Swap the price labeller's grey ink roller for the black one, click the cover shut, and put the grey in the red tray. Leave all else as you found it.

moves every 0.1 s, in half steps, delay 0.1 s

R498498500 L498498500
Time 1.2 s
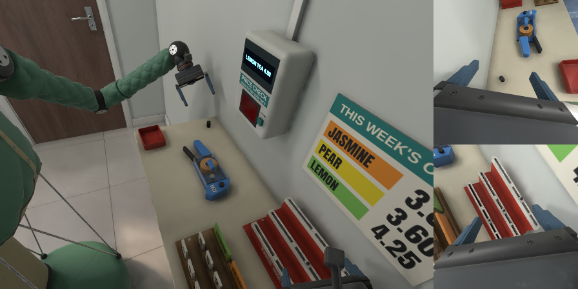C542 R562617291527567569591460504110e457650200 L495616448545559433411534470110e365653490

R498494500 L498494500
R498486498e506490506 L498486500e508490498
R498476498e504478506 L498476500e508480496
R498466498e504468506 L496468498e506470496
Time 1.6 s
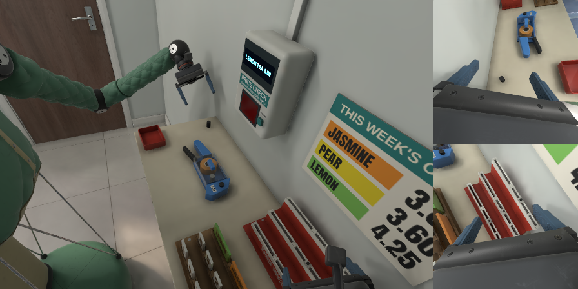C542 R562615291527567569592460504110e457649200 L495615448545559433411534470110e366653490

R498460500e506462506 L496460498e508462498
R498450500e508458506 L498450500e512458500
R498446500e510456506 L498446500e514456502
R498452500e508458506 L498452500e512458500
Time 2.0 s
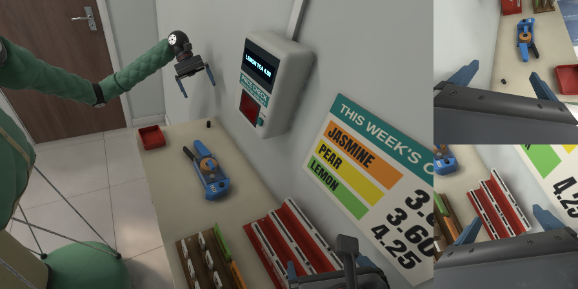C542 R562605291527567569591460504110e457640200 L495605448545559433411534470110e366644490

R498458500e506462506 L498458500e508462498
R498458498e506462508 L498458500e510462498
R498458498e504462508 L498460500e508462498
R496456500e504460506 L498458498e508460496
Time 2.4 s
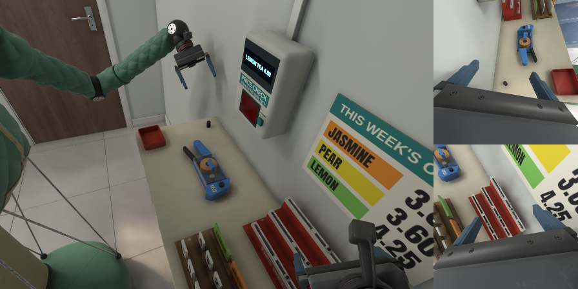C542 R562596291527567569592460504110e458631200 L495596448545559433411534470110e366635491

R496456500e506458506 L498456498e510460498
R498456498e506460506 L498456500e510460498
R498460498e506462508 L498460500e508462496
R498460500e506462508 L498458500e508462496
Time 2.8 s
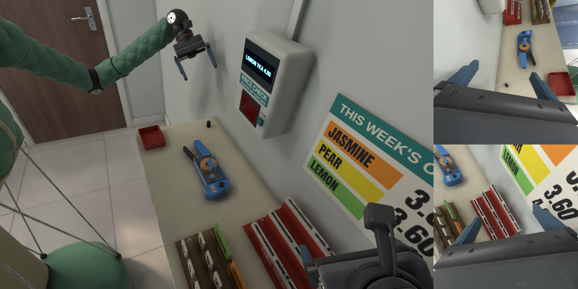C542 R562587291527567569591460504110e458622200 L495587448545559433411534470110e366626491

R498456500e508458508 L498454500e510458498
R498454500e508458508 L496454500e508458498
R498454500e506458508 L496456498e508458498
R496456498e506458506 L498456498e510460498
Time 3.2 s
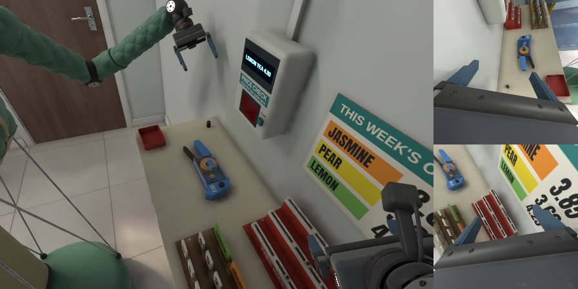C542 R562578291527567569592460504110e458613200 L495578448545559433411534470110e366617491

R496456498e506460506 L498456500e510460498
R498458500e506462508 L498460500e510462498
R498458500e508462508 L498458500e510462498
R498460498e506462508 L498458500e510462496
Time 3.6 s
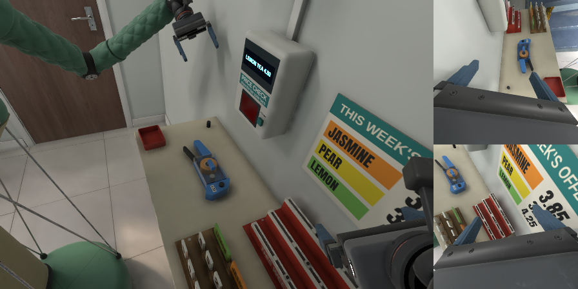C542 R562569291527567569591460504110e458604200 L495569448545559433411534470110e366608491

R498458498e506460508 L496458500e508460496
R498464500e504462508 L496464498e506462494
R496472500e502470508 L496474500e506470494
R496484500e504484508 L498486500e508484496
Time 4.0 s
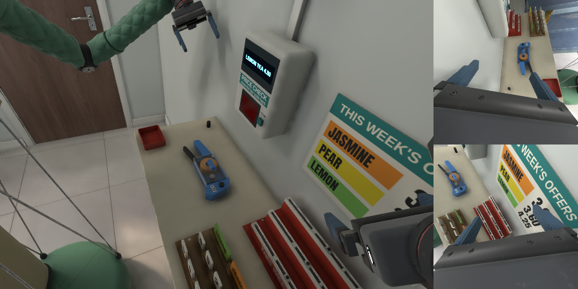C542 R562561291527567569592460504110e457595200 L495561448545559433411534470110e365599490

hold
hold
hold
hold
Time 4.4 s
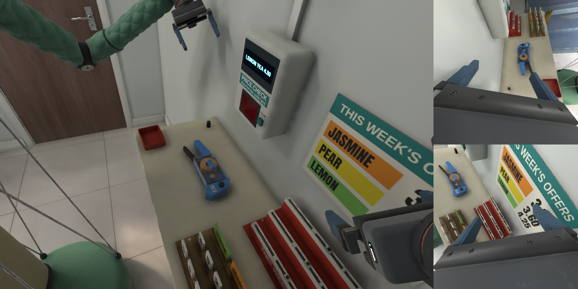C542 R562561292527567569592460504110e457593200 L496561448545559433411534470110e365597490

hold
R486508514500506502460 L496512488500498502460
R476522534500514506460 L498534476500496506460
R463534555498522510460 L501556464500494510460
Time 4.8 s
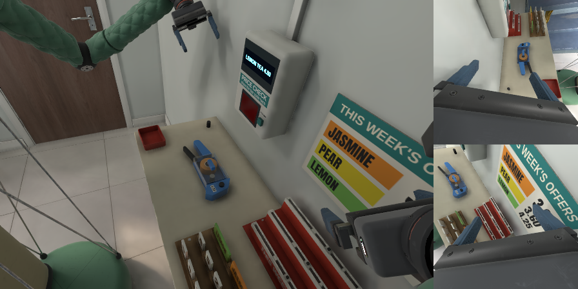C542 R561562294528568568592461501100e456594200 L495563447545560434411533469104e365598490

R455544569498528512473e487538540 L503570454500492512460
R451550573498530514500e485546548 L503580450500492512481
R449552575498532514500e487546552 L503582448500492512500
R449550573498530514500e489544554 L503580448500492514500
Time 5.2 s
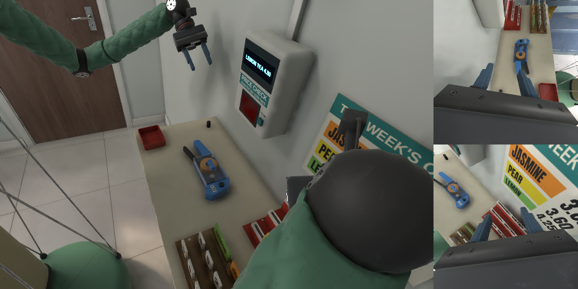C542 R551573309535572560594470481062e452602207 L497580437543564436410525464053e362603485

R449550573498530514500e491544562 L501580448500490514500
R449550573498530514500e489544568 L501582446500490514500
R447552573498530514500e489544572 L503582446500492514500
R447552575498532514500e487544578 L503582446502492514500
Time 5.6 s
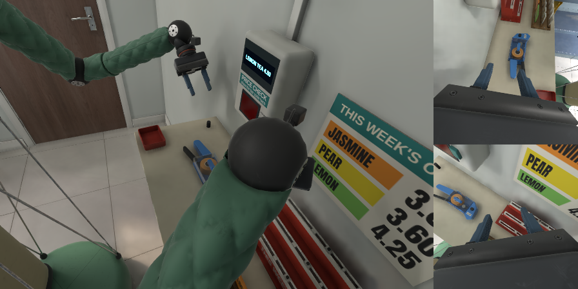C542 R540585325540577550589480460062e448612219 L498598425540568439411515458053e361610478

R449552575498532514500e485544582 L503582448502490514500
R449550571498530514500e487536578 L503580450500490512500
R445552573498530514500e507514548 L503582446500492512500
R447548571498530514500e534486516 L503574452500492512500
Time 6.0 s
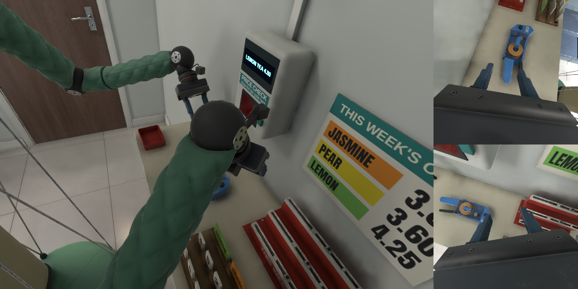C542 R529597342542582539579488440062e444621235 L499618414537572441413505452053e360616470

R447552573498532516500e548474511 L505574456500494510500
R449552571498530514500e552472519 L504558468
R447552573498530514500e554474527 L504542480502498502500
R445550575500530516500e555474537 L502520490
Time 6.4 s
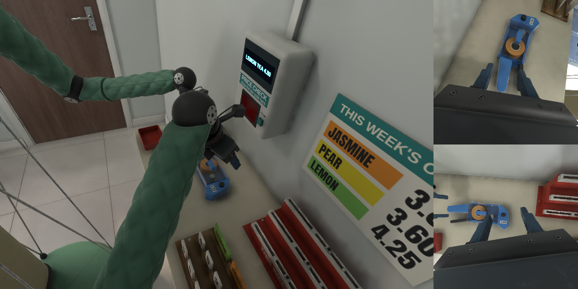C542 R518609359541587527563494423062e452617238 L500633406535574442414500449053e360621462

R447550571500530516500e555474545
R449554569498528514500e557470547 L498496500
R461554559498524512500e553468541
R479550540500516508500e544468525
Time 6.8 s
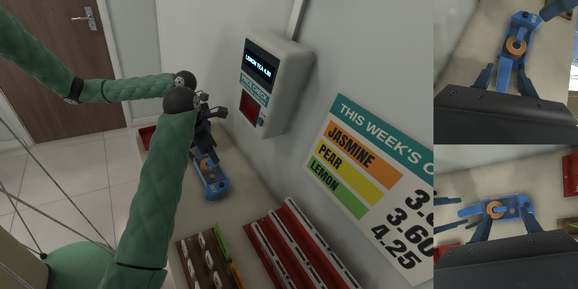C542 R507622375537591517545498411062e464612247 L500634405535574443414500448053e361622461

R498542518e534472504
R504522502502502502500e520482498
hold
hold
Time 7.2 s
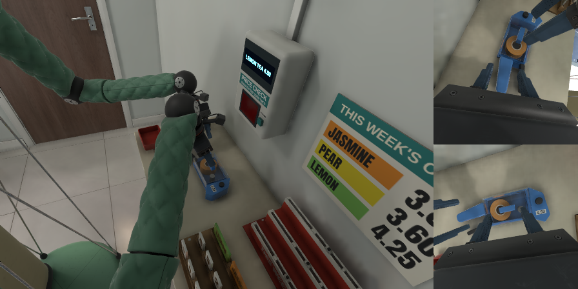C542 R506629379535592515539500408062e471606249 L500634405535575443414500448053e361622461

hold
hold
hold
R498496496 L498496496
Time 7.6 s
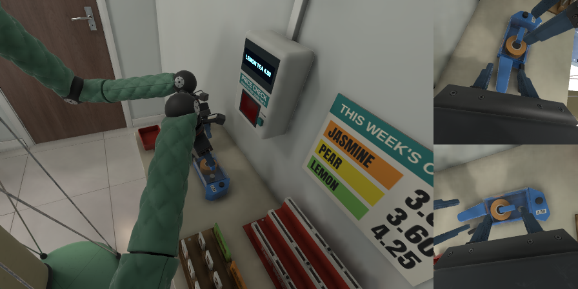C542 R506629379535592515540500408062e471606249 L500634405535574443414500448053e361622461

R498494496 L498494496
hold
hold
hold
R502510498e516484496 L502514490
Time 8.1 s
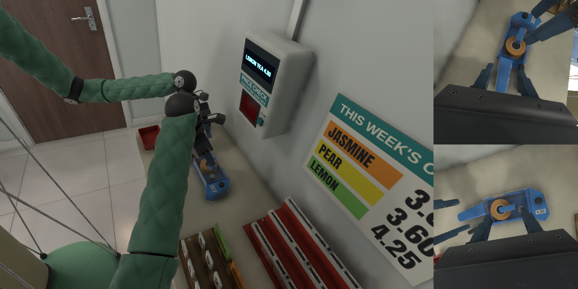C542 R506629379535592515540500408062e471606249 L500634405535574443414500448053e361622461

R508524498e528472490 L506532484
R512532496e516482494 L508544480
R512536498 L510546480
R508530502500498500500 L506540484
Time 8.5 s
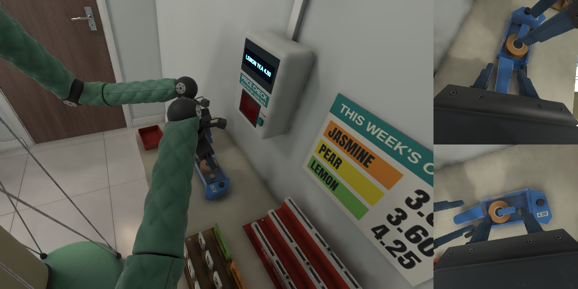C542 R508634379535592515540500408062e474603247 L502640403535574443414500448053e361624458

R504518502 L502526488
R502506500 L500512494
hold
L498498498
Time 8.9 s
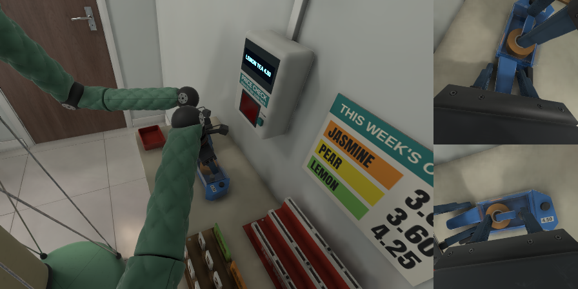C542 R509639380535592515540500409062e473603247 L503647400535574443414500448053e361625455

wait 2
R498498498
R498498498500500500460 L498496498500500500460
R498498498500500500460 L498496498500500500460
R498496498500500500460 L498498498500500500460
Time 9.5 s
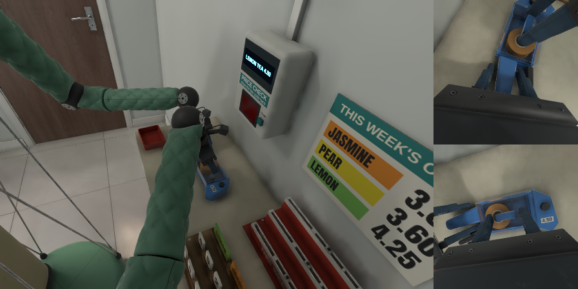C542 R509639380535593515540500409045e473603247 L503647400535574443414500448038e361625455

R498496498500500500460 L500498498500500500490
L500498498500500500490
L500498498500500500490
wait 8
L498504498
L498510498
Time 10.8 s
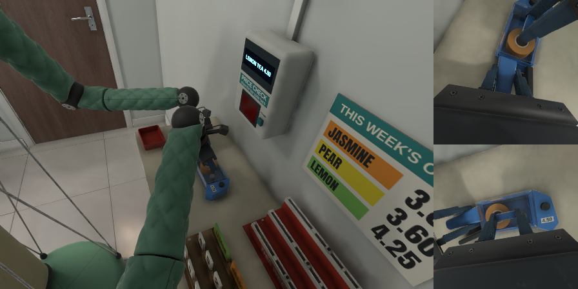C542 R509639380535593515540499408039e473603248 L503647400535574443414500448035e361625455

R496492498 L498516498
R498490498 L498520498
R498488498
R500486498
